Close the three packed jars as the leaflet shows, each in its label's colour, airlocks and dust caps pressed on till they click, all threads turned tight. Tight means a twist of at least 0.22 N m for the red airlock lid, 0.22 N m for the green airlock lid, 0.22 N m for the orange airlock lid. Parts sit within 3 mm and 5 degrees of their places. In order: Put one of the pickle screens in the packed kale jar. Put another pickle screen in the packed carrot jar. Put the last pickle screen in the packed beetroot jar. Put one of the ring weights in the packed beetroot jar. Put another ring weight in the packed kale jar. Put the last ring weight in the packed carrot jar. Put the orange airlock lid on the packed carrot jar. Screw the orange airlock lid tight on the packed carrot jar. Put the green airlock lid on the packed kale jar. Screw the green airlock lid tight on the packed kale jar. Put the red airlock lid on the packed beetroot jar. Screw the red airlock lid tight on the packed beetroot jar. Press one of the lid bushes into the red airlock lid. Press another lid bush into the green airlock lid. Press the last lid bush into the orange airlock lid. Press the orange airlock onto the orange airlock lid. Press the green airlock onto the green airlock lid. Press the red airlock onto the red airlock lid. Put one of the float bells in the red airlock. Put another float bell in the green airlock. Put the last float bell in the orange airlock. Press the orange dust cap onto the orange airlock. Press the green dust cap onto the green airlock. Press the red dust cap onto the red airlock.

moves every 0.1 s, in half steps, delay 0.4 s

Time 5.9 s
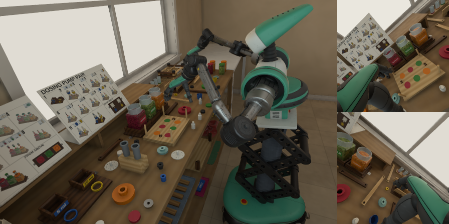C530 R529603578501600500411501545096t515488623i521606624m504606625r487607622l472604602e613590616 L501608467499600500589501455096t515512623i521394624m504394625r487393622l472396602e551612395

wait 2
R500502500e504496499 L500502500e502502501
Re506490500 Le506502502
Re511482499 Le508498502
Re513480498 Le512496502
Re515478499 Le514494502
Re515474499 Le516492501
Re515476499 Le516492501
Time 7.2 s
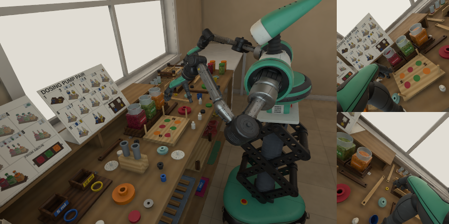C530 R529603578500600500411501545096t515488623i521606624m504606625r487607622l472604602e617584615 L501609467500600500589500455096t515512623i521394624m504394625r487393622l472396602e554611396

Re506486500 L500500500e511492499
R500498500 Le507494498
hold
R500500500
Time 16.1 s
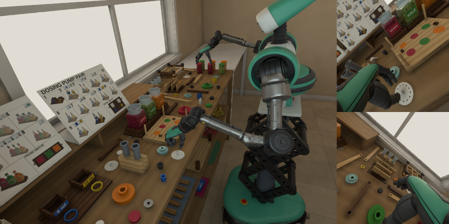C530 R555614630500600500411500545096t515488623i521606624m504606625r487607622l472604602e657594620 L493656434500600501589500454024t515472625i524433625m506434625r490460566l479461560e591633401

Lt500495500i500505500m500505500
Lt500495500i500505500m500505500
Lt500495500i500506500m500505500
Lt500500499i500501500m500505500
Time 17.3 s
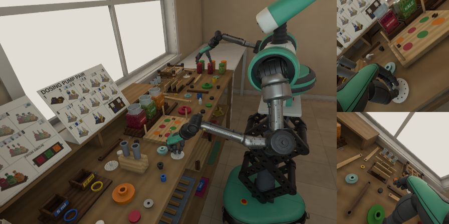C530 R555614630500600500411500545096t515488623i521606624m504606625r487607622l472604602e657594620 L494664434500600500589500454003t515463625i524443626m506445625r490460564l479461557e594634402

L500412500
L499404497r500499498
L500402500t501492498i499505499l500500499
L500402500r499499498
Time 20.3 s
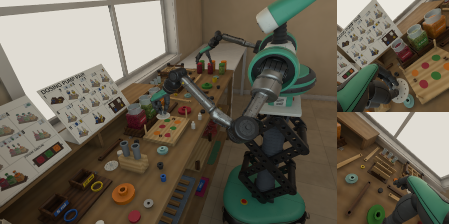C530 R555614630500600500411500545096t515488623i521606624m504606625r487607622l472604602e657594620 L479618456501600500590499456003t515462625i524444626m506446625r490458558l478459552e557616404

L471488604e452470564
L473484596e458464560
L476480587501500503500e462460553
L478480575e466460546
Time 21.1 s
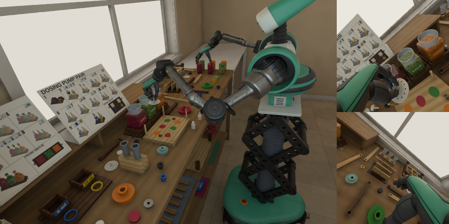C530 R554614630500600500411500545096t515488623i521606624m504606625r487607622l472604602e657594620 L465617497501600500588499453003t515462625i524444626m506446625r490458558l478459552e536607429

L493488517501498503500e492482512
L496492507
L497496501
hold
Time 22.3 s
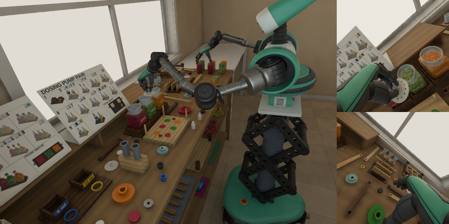C530 R555614630500600500411500545096t515488623i521606624m504606625r487607622l472604602e657594620 L457612514500600500589500455003t515462625i524444626m506446625r490458558l478459552e530596442

L478502531
L486500517499500502500
hold
hold
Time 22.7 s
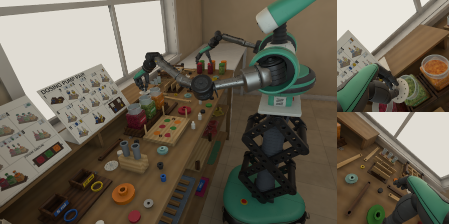C530 R554614630500600500411500545096t515488623i521606624m504606625r487607622l472604602e657594620 L449614525501600500589499455003t515462625i524444626m506446625r490458558l478459552e529592456

hold
hold
L504520499506500502500
L506538500510500503500
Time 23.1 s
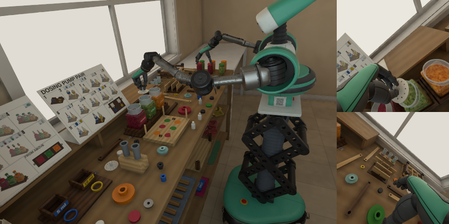C530 R554614630500600500411500545096t515488623i521606624m504606625r487607622l472604602e657594620 L447614528500600500589500454003t515462625i524444626m506446625r490458558l478459552e529589462

L507546498508500501500
L505538497
L503530499
L502524501
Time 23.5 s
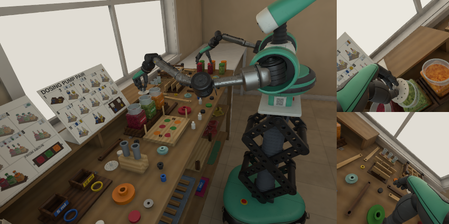C530 R555614630500600500411500545096t515488623i521606624m504606625r487607622l472604602e657594620 L448617528499600502589502455003t515462625i524444626m506446625r490458558l478459552e529590461

L500522500
L500522500
L501520498
L500520500
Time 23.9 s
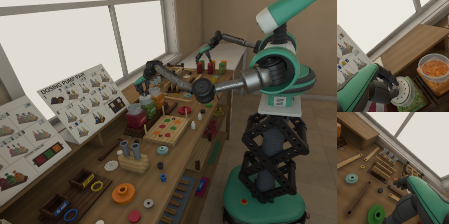C530 R554614630500600500411500545096t515488623i521606624m504606625r487607622l472604602e657594620 L448624528499600504589503455003t515462625i524444626m506446625r490458558l478459552e530597457

L500520500
L500518500m500501500
L500510500
hold
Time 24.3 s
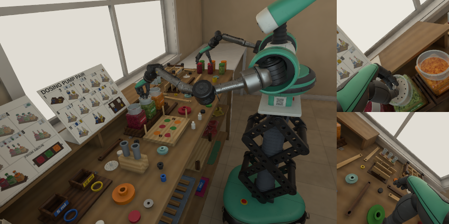C530 R554614630500600500411500545096t515488623i521606624m504606625r487607622l472604602e657594620 L448629528499600504589503455003t515462625i524444626m506446625r490458558l478459552e530599457

hold
L500500500t500496499i499503499
L500498500t500501500i500501500m500501500
Li500499500m500499500
Lt500502500i500498500m500498500
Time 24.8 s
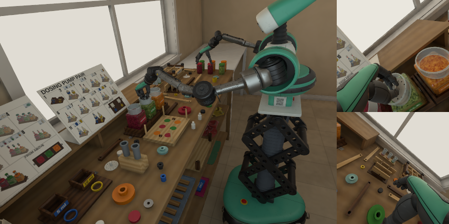C530 R555614630500600500411500545096t515488623i521606624m504606625r487607622l472604602e657594620 L448632528499600504589503455003t515463625i524443626m506445626r490458558l478459552e531600457

L502498501t500502500i500498500m500497500
Lt500503500i500497500m500496500
Lt500505500i500495500m500493500r500501502l500500502
Lt500503500i500496500m500495500r500501504l500500503
Li500498500l501502505
L500496500r500500504l500501503
L500480500i500501499
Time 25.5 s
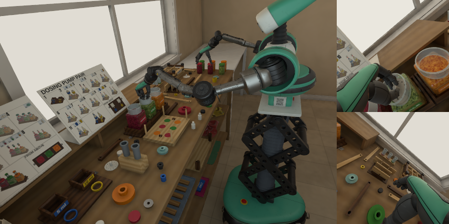C530 R555614630500600500411500545096t515488623i521606624m504606625r487607622l472604602e657594620 L448632528499600504589503455010t515466625i524440626m506442626r490458558l478459553e531600457

L503462497r500500502l500500502
L519452479r500500502e494488467
L538454455
L558466432498500499500r500501501l501501501
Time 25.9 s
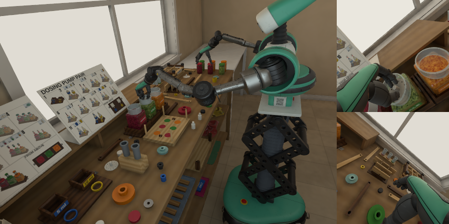C530 R555614630500600500411500545096t515488623i521606624m504606625r487607622l472604602e657594620 L448632528499600504589503455016t515469625i524437626m506438625r490459562l478460557e531600457

L570480420r500501501
L576492415497500497500
L576496415
L575500417497502497500r500500501
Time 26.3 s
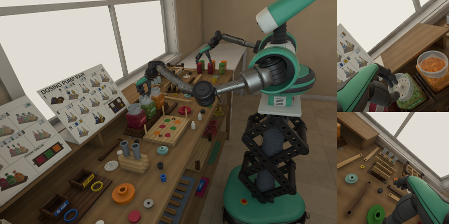C530 R554614630500600500411500545096t515488623i521606624m504606625r487607622l472604602e657594620 L452623524499600504589503455016t515469625i524438625m506438626r490459565l478460559e530598450

L574500415495502496500
L574500415
L574500415e552464399
L569500422
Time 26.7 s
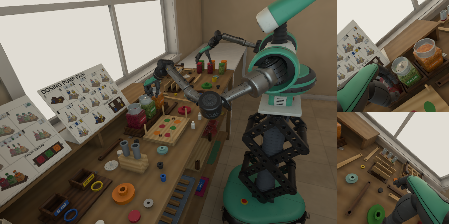C530 R554614630500600500411500545096t515488623i521606624m504606625r487607622l472604602e657594620 L466620507498600503589503455016t515469625i524438625m506438626r490460565l479461559e534603429

L563500430499500496500
L550500443
L537500457
L522500478499500497500
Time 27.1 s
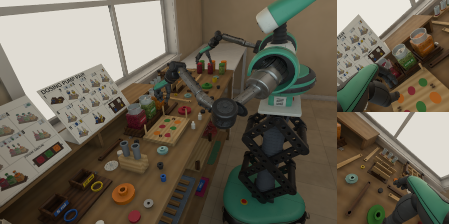C530 R554614630500600500411500545096t515488623i521606624m504606625r487607622l472604602e657594620 L481619489498600501589502454016t515469625i524438625m506438626r490460566l479461559e544600408

hold
L501500498
hold
hold
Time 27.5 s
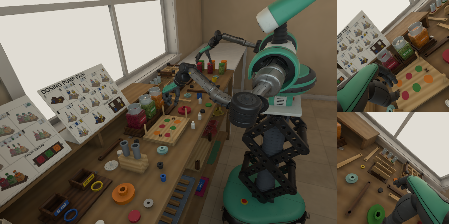C530 R555614630500600500411500545096t515488623i521606624m504606625r487607622l472604602e657594620 L492619477499600501589501454016t515469625i524438625m506438626r490460566l479461559e555587392

hold
Rr500498500
Ri501500500m501500500r500480501l501492504
Ri502500500m502500500r501448487l503463506
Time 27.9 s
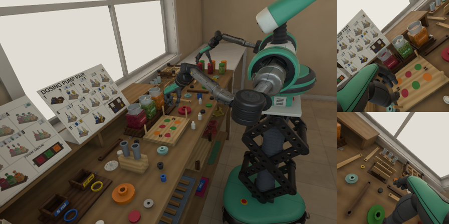C530 R554614630500600500411500545096t515488623i521606624m504606625r487607622l472604602e657594620 L493619476500600500589500454016t515469625i524438625m506438626r490460566l479461559e556585391

Rr502437457l507439486
Ri502500500r502457447l506445457
Rr502485460l505473453
Rr501499486
Rr500500498l500501491
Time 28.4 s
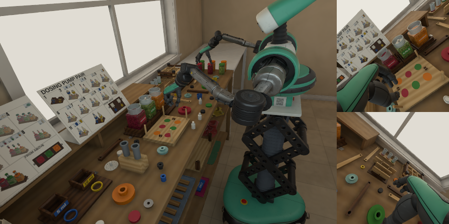C530 R555614630500600500411500545096t515488623i522605624m505606625r488583622l473592608e657594620 L493619476500600500589500454016t515469625i524438625m506438626r490460566l479461559e556585391

Rr500500498
Rl500500499 B501494504
Rl500500499 B502483510
Rr500500498 B504470517
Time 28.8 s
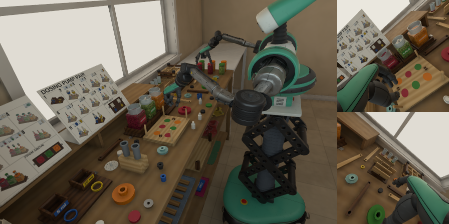C530 R555614630500600500411500545096t515488623i524605624m506606625r490540569l479539562e657594620 L493619476500600500589500454016t515469625i524438625m506438626r490460566l479461559e556585391

R505504512 B506460523
B508451529
B510445533
B510442535
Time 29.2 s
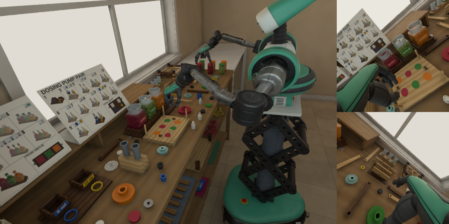C530 R553614630500600501410500544096t515488623i524605624m506606625r490540567l479539560e657594623 L494619476500600501590500456016t515469625i524438625m506438626r490460566l479461559e559585393

B510442535
B509444533
B509449530
B507456526
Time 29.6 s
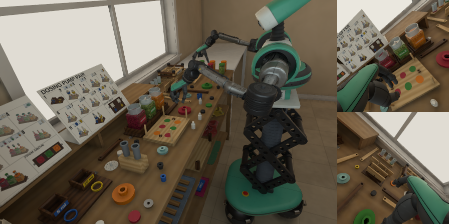C530 R549614644500600500407500537096t515488623i524605624m506606625r490540566l479539560e652594643 L502619485500600500593500463016t515469625i524438625m506438626r490460566l479461559e573585407

B506466520
B503478513
B501491506
hold
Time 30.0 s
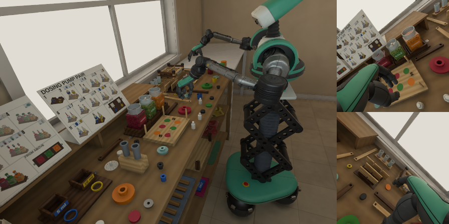C530 R542614658500600500404500528096t515488623i524605624m506606625r490540566l479539560e645594667 L510619496500600500596500472016t515469625i524438625m506438626r490460566l479461559e588585424

hold
hold
hold
hold
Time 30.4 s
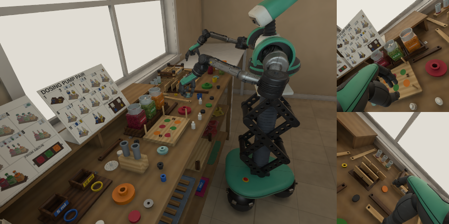C530 R538615665500600500403500524096t515488623i524605624m506606625r490540566l479539560e640594677 L514619501500600500597500476016t515469625i524438625m506438626r490460566l479461559e594585432

hold
hold
hold
R494504519500502500500t500505501i500491501m500494500
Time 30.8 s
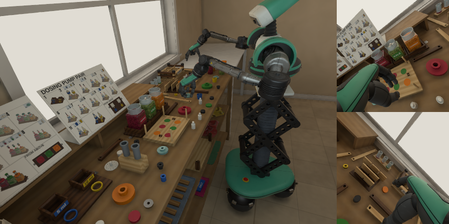C530 R538614663500600500403500524096t515488623i524605624m506606625r490540566l479539560e640594677 L514619499500600500597500476016t515469625i524438625m506438626r490460566l479461559e594585431

R485512546500504500500t500511501i500486501m500489500
R476518568500510500500t500511501i500486500m500488500
R470520581500512500500t500513500i500489500m500488500
R467520590500516500500t500512500i500488500m500488500
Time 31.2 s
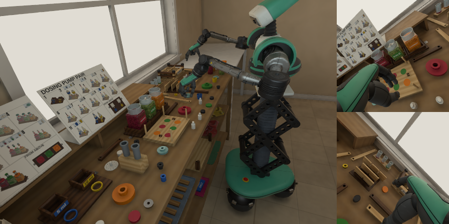C530 R538614663500600500403500524096t515488623i524605624m506606625r490540566l479539560e641594677 L514619500500600500597500476016t515469625i524438625m506438626r490460566l479461559e594585431

R468524593500518500500t500513500i500487500m500488500
R468528593501520503500t500513500i500488500m500488500
R468534593501520503500t500512500i500494500m500488500
R470544587502520501500t500510500i500495500m500489500
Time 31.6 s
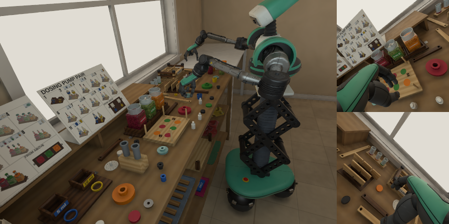C530 R534618676501600500404501529076t515500624i524589625m506593625r490540566l479539560e638595676 L514619500500600500597500476016t515469625i524438625m506438626r490460566l479461559e594585431

R472556579502520501500t500502500i500496500m500495500
R476570568504518501500t500502500m500497500
R480580555504516501500t500502500m500498500
R488582538502512501500t501513498i499494499m500493498r500501498l500501498
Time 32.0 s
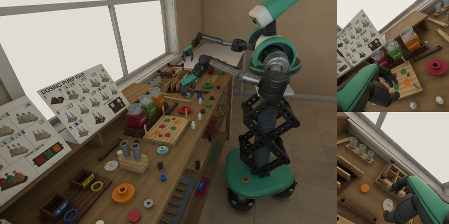C530 R527623695500600499409501542046t515516624i524575625m506578625r490540566l479539560e630597673 L514619500500600500597500476016t515469625i524438625m506438626r490460566l479461559e594585431

R493576523501508503500t500501500i500499500m501499500r500501500l501500500
R496564511t500499500i500501500m501501500
R499550504t499495501r500500501l500500501
R499526502
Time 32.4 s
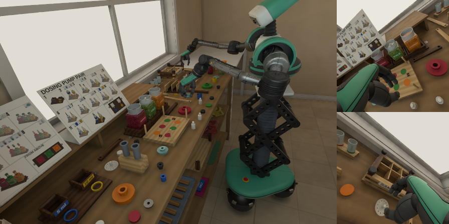C530 R521637709501600500415501553036t515520624i524571625m506572625r490540566l479539560e621600669 L513619500500600500597500476016t515469625i524438625m506438626r490460566l479461559e594585431

R500510500
hold
hold
hold
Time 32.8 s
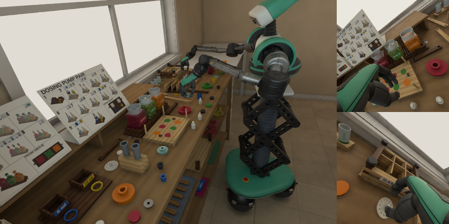C530 R520651712500600500417500556032t515523624i524571625m507571625r490541566l479539560e619604667 L514619500500600500597500476016t515469625i524438625m506438626r490460566l479461559e594585431

hold
R507498511500508500500
R513498519501516498500
R513500523501518498500
R512500523500516500500
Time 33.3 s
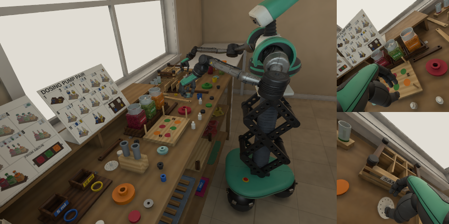C530 R520652712500600500417500556034t515522625i524571625m507571625r490541566l479539560e619605666 L514619500500600500597500476016t515469625i524438625m506438626r490460566l479461559e594585431

R508500513500510500500
hold
hold
R500500500
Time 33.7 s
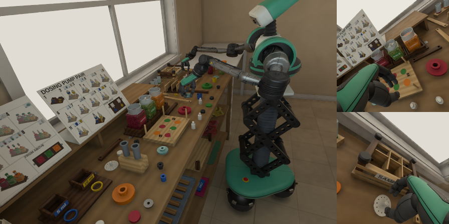C530 R522652716500600500423500564034t515522625i524571625m507571625r490541566l479539560e619604667 L514619500500600500597500476016t515469625i524438625m506438626r490460566l479461559e594585431

hold
R500502500t500504500i500498500m500498500
R499514502t500506500i500495500m500495500
R499530504t500506500
R499542504499500502500t500505500i500495500m500495500
R499546502t500505500i500495500m500495500
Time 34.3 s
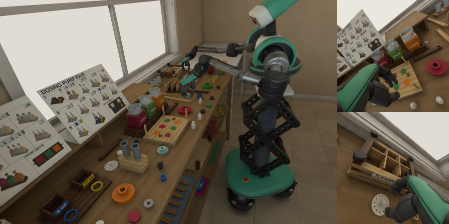C530 R523652717500600500425500566034t515522625i524571625m507571625r490541566l479539560e619604667 L514619500500600500597500476016t515469625i524438625m506438626r490460566l479461559e594585431

R500540500t500504500i500495500m500495500
R500528500t500504500i500495500m500495500
R502514501t500505500i500495500m500495500
R500504500t500505500i500495500m500495500
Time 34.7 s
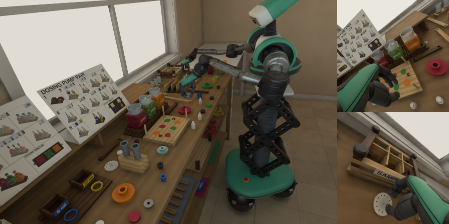C530 R523659718500600500425500566021t515529625i524565625m507565625r490541566l479539560e618606665 L514619500500600500597500476016t515469625i524438625m506438626r490460566l479461559e594585431

Rt500505500i500495500m500495500
Rt500505500i500495500m500495500
Rt500500499i500494500m499500500
Rt500505498i499498499m499498499
